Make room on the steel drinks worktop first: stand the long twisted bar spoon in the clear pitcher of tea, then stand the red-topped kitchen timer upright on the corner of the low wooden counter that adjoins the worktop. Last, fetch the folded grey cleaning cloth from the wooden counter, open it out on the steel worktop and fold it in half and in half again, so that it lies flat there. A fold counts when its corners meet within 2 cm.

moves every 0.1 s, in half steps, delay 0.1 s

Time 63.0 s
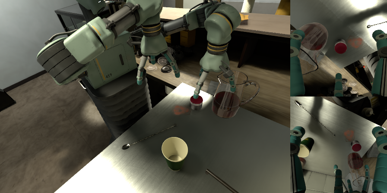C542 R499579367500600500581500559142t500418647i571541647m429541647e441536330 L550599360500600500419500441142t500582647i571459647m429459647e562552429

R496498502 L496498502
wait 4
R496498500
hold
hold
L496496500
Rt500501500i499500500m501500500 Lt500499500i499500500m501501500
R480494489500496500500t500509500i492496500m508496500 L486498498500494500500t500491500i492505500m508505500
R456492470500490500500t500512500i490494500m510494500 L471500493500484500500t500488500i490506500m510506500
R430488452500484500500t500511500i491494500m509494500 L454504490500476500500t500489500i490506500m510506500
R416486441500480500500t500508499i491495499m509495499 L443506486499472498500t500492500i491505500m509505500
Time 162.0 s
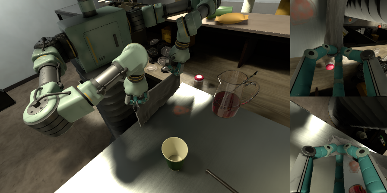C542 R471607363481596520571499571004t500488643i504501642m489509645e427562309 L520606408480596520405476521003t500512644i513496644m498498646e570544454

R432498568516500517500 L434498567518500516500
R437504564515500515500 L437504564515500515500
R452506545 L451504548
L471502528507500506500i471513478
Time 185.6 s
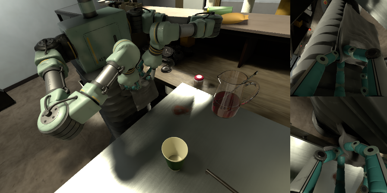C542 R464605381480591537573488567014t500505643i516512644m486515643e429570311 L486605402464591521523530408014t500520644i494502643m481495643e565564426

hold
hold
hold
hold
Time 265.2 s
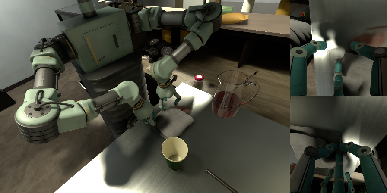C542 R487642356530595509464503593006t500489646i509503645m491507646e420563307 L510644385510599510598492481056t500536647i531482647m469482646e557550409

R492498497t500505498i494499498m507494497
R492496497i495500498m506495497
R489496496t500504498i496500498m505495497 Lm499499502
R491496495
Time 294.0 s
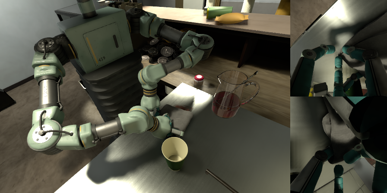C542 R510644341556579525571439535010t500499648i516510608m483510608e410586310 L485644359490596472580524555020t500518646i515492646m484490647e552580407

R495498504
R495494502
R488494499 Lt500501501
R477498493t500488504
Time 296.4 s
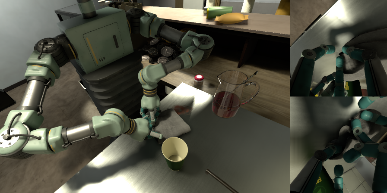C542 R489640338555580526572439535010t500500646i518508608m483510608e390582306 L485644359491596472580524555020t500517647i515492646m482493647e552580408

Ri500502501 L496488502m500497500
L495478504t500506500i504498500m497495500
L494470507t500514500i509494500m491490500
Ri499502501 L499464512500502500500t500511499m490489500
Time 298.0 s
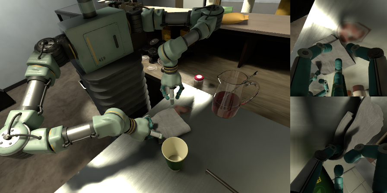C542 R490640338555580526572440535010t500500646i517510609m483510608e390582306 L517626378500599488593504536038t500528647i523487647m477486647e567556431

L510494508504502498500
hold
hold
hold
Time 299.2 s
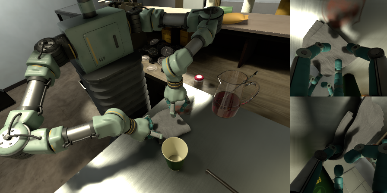C542 R490640338555580526572440535010t500500646i517510609m483510608e390582306 L515632357500600497600500506039t500528647i524486647m476486647e558555411

L488532440506522499500
L493532459
L495530478500506500500
L496530486
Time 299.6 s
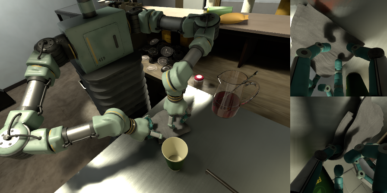C542 R489640338555580526572440535010t500500646i517510609m483510608e390582306 L513637348500600501600500496039t500528647i524486647m476486647e553558403

L496530491
L498530495500498500500
L505520506500492500500
L512512521500484500500m499500500
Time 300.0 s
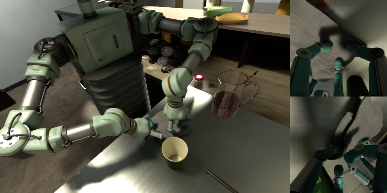C542 R489640338555580526572440535010t500500646i517510609m483510608e390582306 L513642347500600500600500497039t500528647i524487647m477486647e552561401

L519504533500478500500
L523504540500476500500i501499500
L522502545500474500500t500501500
L523502547500474500500m500501500
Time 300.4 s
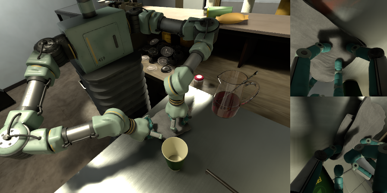C542 R489640338555580526572439535010t500500646i517510609m483510608e390582306 L516642351500600500600500508039t500527646i523486646m475485646e555562406

L521502547500474500500i503500500
L521502546500474500500
L521502546500474500500
L519502546500472500500t500502501
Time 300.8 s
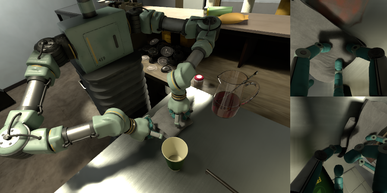C542 R489640338555580526572439535010t500500646i517510609m483510608e390582306 L519642358500600499598500522039t500527646i523486646m475486646e559563413

L519502546500472500500i503500501
L518502545502474499500
L513502534502482499500
hold
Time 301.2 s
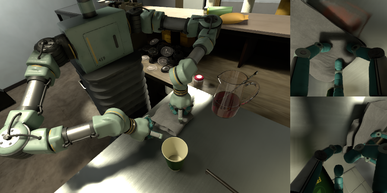C542 R489640338555580526572440535010t500500646i517510609m483510608e390582306 L522642364500600499594500535040t500528646i524486646m476486646e562564418

L501502513
hold
Li503500502m500501501
hold
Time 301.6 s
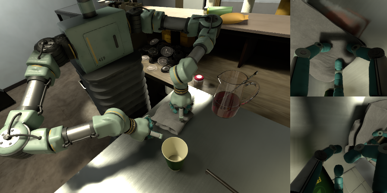C542 R489640338555580526572440535010t500500646i517510609m483510608e390582306 L522642364501600500593500536040t500528647i524486646m476486646e562564419

R497500512499500503500
R493504527497500508500 L501502506t500502501
R488508542494500511500e520516504 Li504499501
R486508552493500514500e526526508
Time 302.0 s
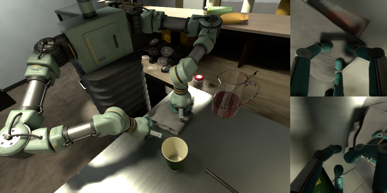C542 R489641341552581525573442536010t500500646i517510609m483510608e391582306 L522642364501600500593500536039t500528647i524486647m476486647e562564419

R485510555494500516500e527536512
R488510556494500516500e533536514
R496510550495500513500e535536515
R505506540e533532516 Lm499500499
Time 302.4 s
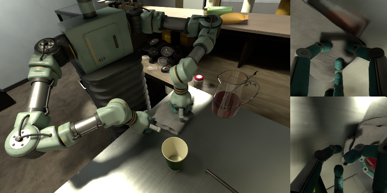C542 R486643349546586522578449537010t500500646i517510609m483510608e396588308 L522642364501600500593500536040t500528647i524486647m476486647e562564419

R514504531e530526513
R520502524e529518511 Li504499500
R522502521e531516510 Lt500501500
R522502519e529516511
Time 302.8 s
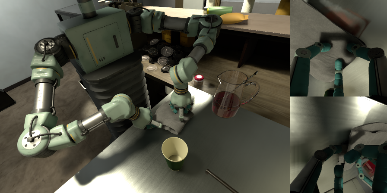C542 R489644353544587521579451538010t500500646i517510609m483510608e400591310 L522642365500600500593500536040t500528647i524486646m476486646e562564419

R521502517e525520513 Lm499500501
R517504512e520524515
R511508510e510524513 Lm499500501
R505512506e507518510 Li503499501
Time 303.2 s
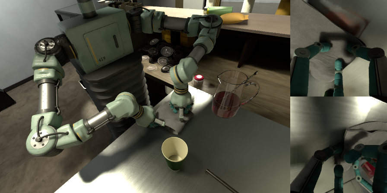C542 R492645355544587521579451538010t500500646i517510609m483510608e403595312 L522642365500600500593500536040t500528646i525486646m476486646e562564419

R502510504e503512507
Rt500499501e502506504
Lt500502501i503499502
Rt500496503 Lm499500501
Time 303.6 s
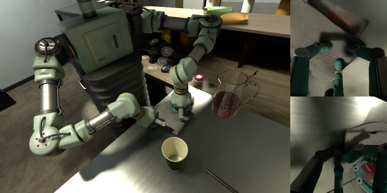C542 R492646355544587521579451538012t500503645i517510609m483510608e403596313 L522642365501600500593500536040t500528647i525486646m476486646e562564419

hold
Rt500494504 Lt500502500i503499501
L500500504t500504500i505498501m497499501
Rt500493504 L500488504t500505500
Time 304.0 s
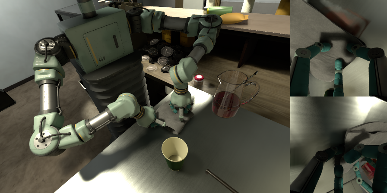C542 R492646355544587521578451538012t500503645i517510609m483510608e403596313 L522642365501600500593500536040t500528646i524486647m476486647e562564419

Rt500493504 L499476503
Rt500492504 L498464501i505498501m496498500
L496458495
Rt500491504 L494454487t500499500i499500499m499499499
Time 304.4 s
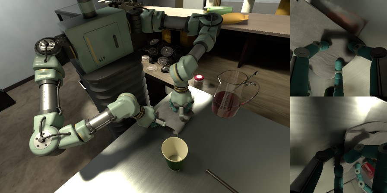C542 R493646355544587521578451538012t500502646i517510609m483510608e403596313 L522638365500600500593500537049t500533647i529484648m473485647e562561419

L492458477t500498500i497501499m501500500
Rt500491504 L487466462e484476465
Rt500491505 L483474448
L479482439t500499500
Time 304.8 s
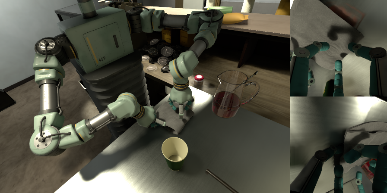C542 R493646355544587521578451538011t500501646i517510609m483510608e403596313 L521633360500600500593500537045t500531647i527485647m473485647e561557415

Rt500491505 L478486436500502500500
L477488434
Rt500490505 L478488437
L484492455
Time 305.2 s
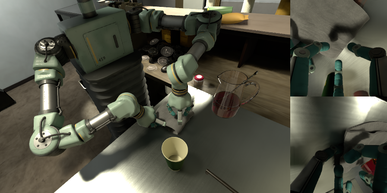C542 R493646355545587521578451538011t500501646i517510609m483510608e403596313 L518631349500600500593500536045t500530647i526485647m474485647e555556406

hold
Rt500489505
hold
R499504503499500503500
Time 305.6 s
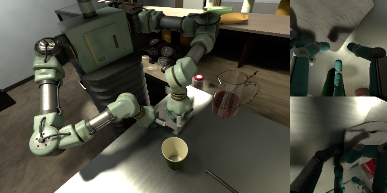C542 R493646355545587521578450538011t500501646i517510609m483510608e403596313 L517631346500600500593500536045t500530647i526485647m474485647e554556403

Rt500489505
hold
R496506502t500489505
hold
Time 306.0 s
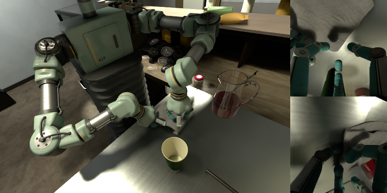C542 R493646355544587521578451538010t500500646i517510609m483510608e404596313 L517631346500600500593500536045t500530647i526485647m474485647e554556403

hold
L501496502
Rt500489506
hold
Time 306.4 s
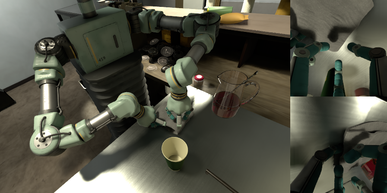C542 R493646355544587521578451538010t500500646i517510609m483510608e404596313 L517631346500600500593500536045t500530647i526485647m474485647e554556404

hold
hold
Rt500488505 L505510498509500511500
L510522493516500521500
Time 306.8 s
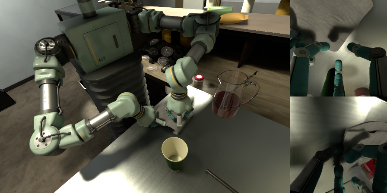C542 R493646355544587521578451538011t500501647i517510609m483510608e404596313 L517631346500600501593500536045t500530647i526485647m474485647e554556404

L513532490525500531500
Rt500488505 L513534490526500532500
L507532492520500526500
L503530497512500517500
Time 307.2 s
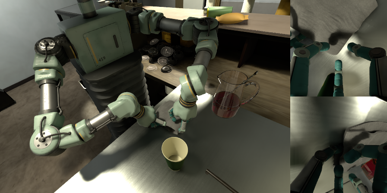C542 R493646355544587521578451538010t500500646i517510609m483510608e404596313 L519636344483598514592510537045t500530647i526485647m474485647e551562401

Rt500488506 L498528501
L497526503
Rt500487506 L495524504
L497522503
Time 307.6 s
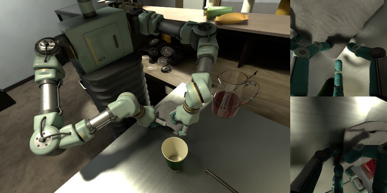C542 R493646355544587521578451538010t500500647i517510609m483510608e404596313 L518641344480597516592513537045t500530647i526485647m474485647e550565400

L496516502
hold
hold
Lt500496500i496502500m504503500
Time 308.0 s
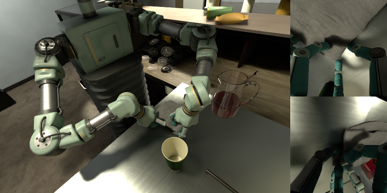C542 R493646355544587521578451538010t500500647i517510609m483510608e404596313 L518643344480597516592513537045t500530647i526485647m474485647e550567400

Lt500495500i495503500m505503500
Lt500495500m505503500
Lt500495500i495503500m506503500
Lt500495500i495503499m506503499
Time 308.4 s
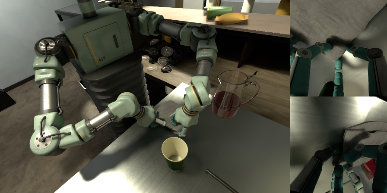C542 R493646355544587521578451538010t500500647i517510609m483510608e404596313 L518643344480597516592513537034t500525647i523487647m478488647e550567400

Lt500495500i494503499m506503499
Lt500495500i494503499m506503499
Rt500487506 Lt500495500
L499498503t500495500i495503500m505503500
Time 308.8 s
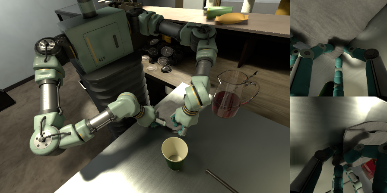C542 R493646355544587521578451538010t500500647i517510609m483510608e404596313 L518643344480597516592513537024t500519647i518489647m483491647e550567400

Lt500494500i495503500m505503500
Lt500494500i495503500m505503500
Lt500494499i494504499m506503499
Lt500493499i493504499m506504499
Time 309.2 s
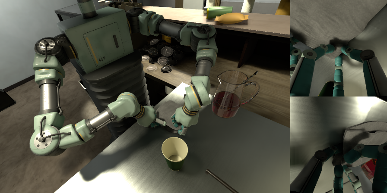C542 R493646355544587521578451538010t500500647i517510609m483510608e404596313 L518643345480597516592513537016t500515648i516491648m487492648e550567400

Lt500493499i493504499m507504499
Lt500493499i493504499
Lt500493499i493504499m507504499
Lt500496499i492505498m507504498
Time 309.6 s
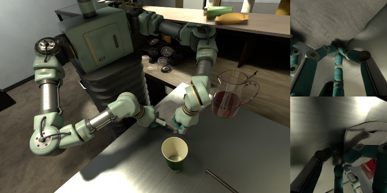C542 R493646355544587521578451538010t500500647i517510609m483510608e404596313 L518643345480597516592513537008t500510648i512492649m490494648e550567400

Lt500498499i496503498m508504498
Lt500495498i492505496m506503497
Lt500491496i488507493m511506494
Lt500487494i483510490m515508490
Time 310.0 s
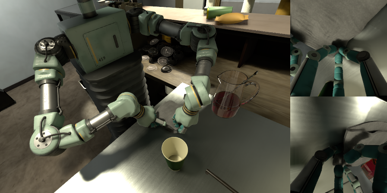C542 R493646355544587521578451538010t500500647i517510609m483510608e404596313 L518643345480597516592513537006t500509648i512493649m491495649e550566400

Lt500486493i481511489m517509489
hold
Lm516509490
hold
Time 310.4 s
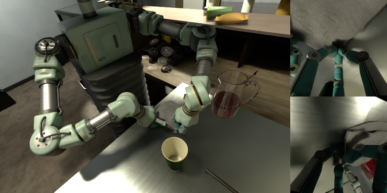C542 R493646355544587521578451538010t500500647i517510609m483510608e404596313 L518643345480597516592513537004t500508648i511494648m492496648e550566400

L496498502
hold
hold
hold
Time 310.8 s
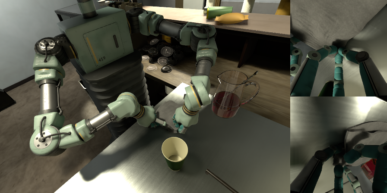C542 R493646355544587521578451538010t500500647i517510609m483510608e404596313 L518643345480597516592513537004t500508648i511494648m492496648e550566400

L495500504
Rt500488505
hold
L496498502
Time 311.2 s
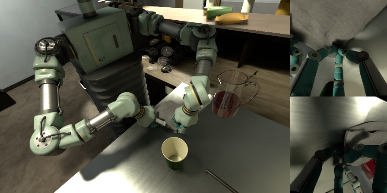C542 R493646355544587521578451538010t500500646i517510609m483510608e404596313 L518643345480597516592513537004t500508648i511494648m492496648e550566400

L496498502
hold
hold
hold
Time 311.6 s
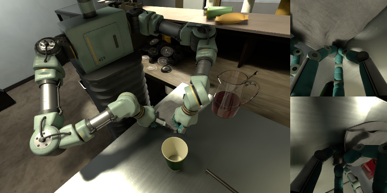C542 R493646355544587521578451538010t500500646i517510609m483510608e404596313 L517643345480597516592513537003t500508648i511494648m492496648e550566400

hold
L500494500
L502488499
Rt500489506 L504484498
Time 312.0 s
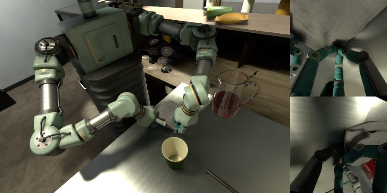C542 R493646355544587521578451538010t500500646i517510609m483510608e404596313 L518642345480597516592513537002t500507647i510495648m492496648e550566400

L505482498i483509490
L505480496
L505480496
hold
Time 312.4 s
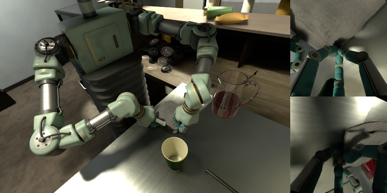C542 R493646355544587521578451538010t500501647i517510609m483510608e404596313 L518640344480597516592513537002t500506647i510495648m492497648e550564400

Rt500488505 L502490499
hold
hold
hold
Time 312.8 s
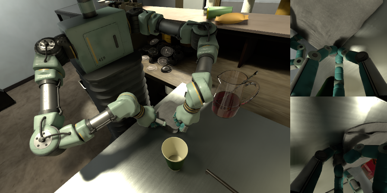C542 R493646355544587521578451538010t500500646i517510609m483510608e404596313 L519639344480597516592513537002t500506647i510495648m492497648e550564400

L504488500t500487492i480511487m519509487
L508480499t500479486i470516477m528515477
L508472499499500498500t500473481i464520469m534518469
L504470500497500497500i464520469
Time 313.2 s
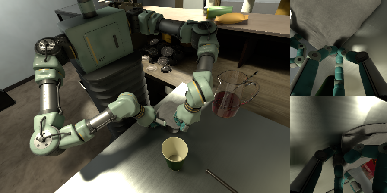C542 R493646355544587521578451538010t500500646i517510609m483510608e404596313 L520637343480597516592513537000t500506646i510495648m493499647e550562400

L491476504491500491500
L478482510486500482500t500474481
L465490514481500478500
L462494513481500478500
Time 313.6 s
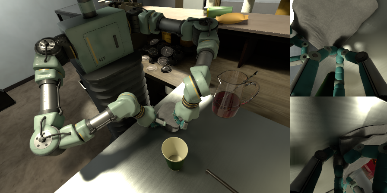C542 R493646355544587521578451538010t500500646i517510609m483510608e404596313 L518634344488599510593508536000t500505646i509494648m492499647e552560401

L470496511486500484500
hold
hold
hold
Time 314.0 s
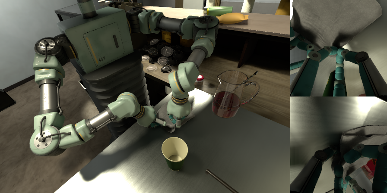C542 R493646355544587521578451538010t500500646i517510609m483510608e404596313 L514634345494600504593504536000t500505646i509495648m492499647e552559402

hold
L505500496
L509504491
L513508485
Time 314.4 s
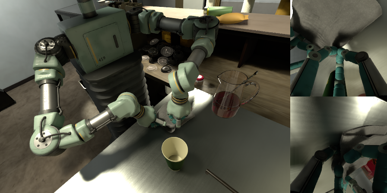C542 R493646355544587521578451538010t500500646i517510609m483510608e404596313 L515634344494600504593504536000t500505646i509495648m492499647e552559402

L515510485
L515510485
L514512487
L510512489
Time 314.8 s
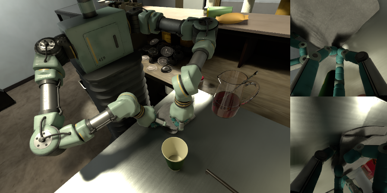C542 R493646355544587521578451538010t500500646i517510609m483510608e404596313 L517636342494600504593504536000t500505646i509494648m492499647e551560401

L509512491499500498500
L507512492
L507514492
Rt500489505 L506514493
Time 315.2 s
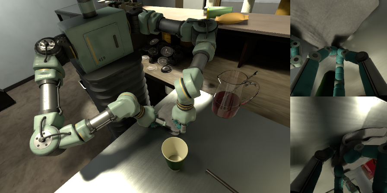C542 R493646355544587521578451538010t500500646i517510609m483510608e404596313 L519638340495600504593503536000t500505646i509494648m492499647e551562400

L506512493
L505508496
hold
hold
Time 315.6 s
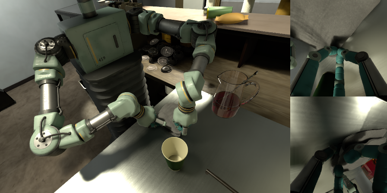C542 R493646355544587521578451538010t500500646i517510609m483510608e404596313 L520640339495600504593503536000t500505646i509494648m492499647e550563399

hold
hold
L500502500
L502508499
